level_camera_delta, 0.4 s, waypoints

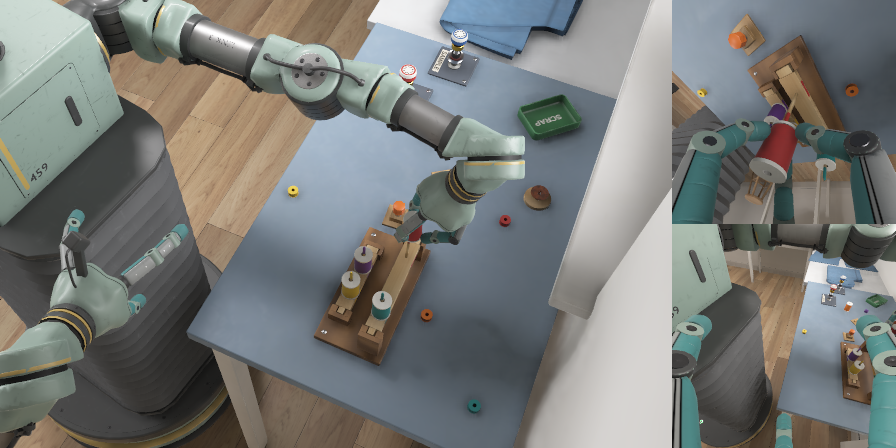R -268 838 477, 20 45 87, 83 39 -39, 142, tips 0 -82 147, 71 41 147, -71 41 147. L 132 1015 621, -36 93 8, 84 36 -41, 29, tips 0 21 145, 20 -12 146, -19 -12 145. Camera 1184, 0 85 53, 100 0 0

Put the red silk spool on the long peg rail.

R500500500500500500500 L498499503502468504485t500498500i488504495m510502497
